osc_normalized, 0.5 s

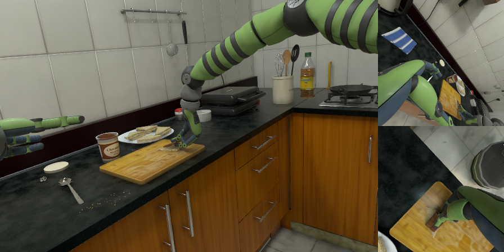R 858 -381 47, 76 17 -63, -62 -13 -77, 0, tips 17 33 146, 15 52 144, 7 35 76. L 714 82 234, 21 -96 -19, -90 -26 35, 118, tips 15 27 141, 23 -110 144, 6 -110 144. Camera 181 297 354, 64 -72 -26, -76 -64 -10

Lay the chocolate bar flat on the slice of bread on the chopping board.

[-0.001, 0.005, -0.013, -0.007, 0.016, -0.006, 0.99, 0.000, 0.000, 0.000, 0.000, 0.000, 0.000, 0.000, 0.000, 0.000, 0.000, 0.000, 0.000, 0.000, 0.000, 0.000, -1.00, 0.000, 0.000, 0.000, 0.000, 0.000, 0.000, 0.000, 0.000, 0.000]
